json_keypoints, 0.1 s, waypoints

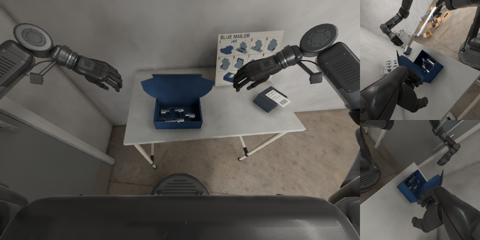R 473 -272 233, 25 7 -97, -14 99 4, 36, tips 15 22 124, 21 72 125, 4 72 125, -13 73 121, -27 75 109. L 471 289 234, 25 -7 -97, 13 99 -4, 36, tips 15 -22 125, 21 -72 126, 4 -72 125, -12 -73 121, -28 -75 109. Base. Head 0 55. Camera 83 0 589, 54 0 -84, 0 -100 0
{"right": {"points": [442.9, -280.3, 348.8, 476.5, -299.3, 231.8, 468.9, -244.3, 233.9], "thumb": [15.3, 21.7, 124.4], "index": [20.9, 72.2, 125.1], "middle": [3.9, 72.4, 125.0], "ring": [-12.9, 73.1, 121.2], "little": [-27.4, 75.4, 109.4]}, "left": {"points": [440.2, 297.2, 350.1, 474.2, 316.5, 233.2, 466.9, 261.4, 235.3], "thumb": [14.7, -21.8, 124.6], "index": [20.6, -72.4, 125.9], "middle": [4.0, -72.4, 125.2], "ring": [-12.4, -72.8, 121.4], "little": [-27.5, -74.6, 109.4]}, "base": [0.0, 0.0, 0.000], "head": [-0.001, 0.959]}

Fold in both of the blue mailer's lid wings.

{"right": {"points": [453.9, -279.5, 337.4, 507.7, -277.8, 226.6, 486.0, -226.4, 230.9], "thumb": [15.4, 21.4, 124.5], "index": [21.0, 73.0, 125.1], "middle": [3.9, 72.6, 125.0], "ring": [-12.9, 72.9, 121.2], "little": [-27.3, 75.2, 109.4]}, "left": {"points": [449.2, 297.0, 338.2, 503.4, 297.0, 227.5, 483.2, 245.3, 231.7], "thumb": [14.8, -21.7, 124.6], "index": [20.6, -72.5, 125.9], "little": [-27.6, -74.7, 109.4]}, "base": [0.1, 0.1, 0.000], "head": [-0.003, 0.955]}
